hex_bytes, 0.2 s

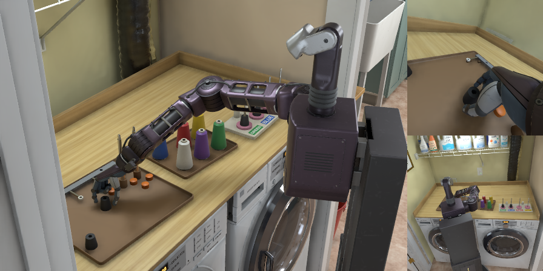R -293 1025 1317, -8 93 -37, -98 -1 20, 29, tips 13 11 104, 12 68 105, 5 36 63, -8 34 55, -18 33 50. Base. Camera 1054, 0 52 85, 100 0 0

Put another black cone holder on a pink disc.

7FA8027FD800800800A9D8078238018007DB803800800800800800800800800800800800800
